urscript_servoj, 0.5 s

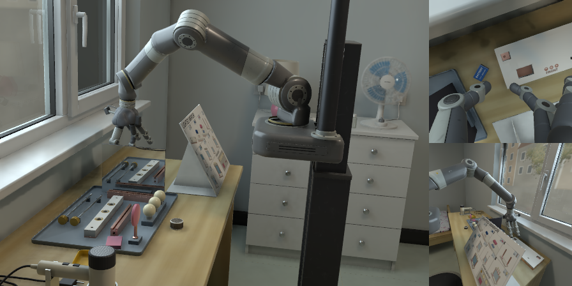R joints -25 57 -50 93 36 57 53, 670 -120 121, 8 -8 -99, -37 -93 5, 38, tips 0 -32 176, 30 125 157, 0 30 178, -30 125 157. Torso joints 772. Base. Camera 86 1724 653, 12 -96 -25, -99 -14 5
servoj([-0.4324, 0.9980, -0.8800, 1.6197, 0.6274, 1.0031, 0.9180])
rq_move(191)
set_thumb([0.000, -0.032, 0.176])
set_index([0.030, 0.125, 0.157])
set_middle([0.000, 0.030, 0.178])
set_ring([-0.030, 0.125, 0.157])
set_torso([0.772])
set_base([0.000, 0.000, 0.0000])

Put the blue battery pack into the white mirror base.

servoj([-0.5788, 1.1619, -0.9925, 1.5352, 0.7098, 1.0560, 1.4377])
set_index([0.030, 0.125, 0.156])
set_ring([-0.030, 0.125, 0.156])
set_base([0.000, 0.000, 0.0002])
